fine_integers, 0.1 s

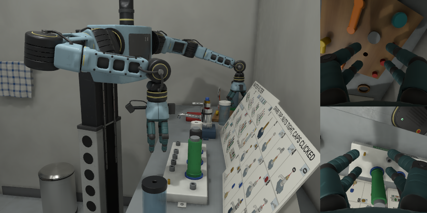R 349 -349 151, 0 0 -100, -50 86 0, 46, tips 19 -31 131, 19 31 131, -19 31 131, -19 -31 131. L 452 551 82, 0 0 -100, 86 50 0, 40, tips 19 28 131, 19 -28 131, -19 -28 131, -19 28 131. Base. Camera 675 -1070 464, -39 89 -24, 92 40 0
34931,-34890,15116,8153,-30300,-10,4636,1856,-3131,13081,1857,3125,13072,-1857,3074,13066,-1857,-3092,13112,45243,55093,8249,-15639,-27246,-29,4033,1852,2806,13107,1857,-2847,13127,-1857,-2838,13065,-1857,2832,13127,0,0,0

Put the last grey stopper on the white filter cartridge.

34956,-34874,15118,8154,-30303,-13,4654,1831,-3155,13088,1857,3169,13056,-1857,3138,13083,-1857,-3134,13113,45339,55056,8268,-15636,-27240,7,4098,1852,2791,13105,1857,-2941,13079,-1857,-2847,13059,-1857,2871,13119,-2,-28,-1
